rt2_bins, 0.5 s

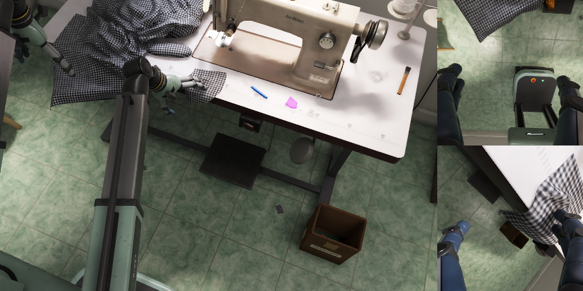R 772 8 739, 40 -33 -86, 67 -53 51, 119, tips 0 -68 146, 12 68 147, -12 68 147. L 593 311 964, 0 0 -100, 0 -100 0, 126, tips 0 75 145, 12 -74 147, -12 -74 147. Camera 147 -354 1716, 45 18 -87, 38 -93 0

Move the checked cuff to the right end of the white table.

0 131 120 139 131 130 154 75 128 135 128 128 120 128 128 120 128 128 128 128 128 128 128 0 128 128 128 128 128 128 128 128 128
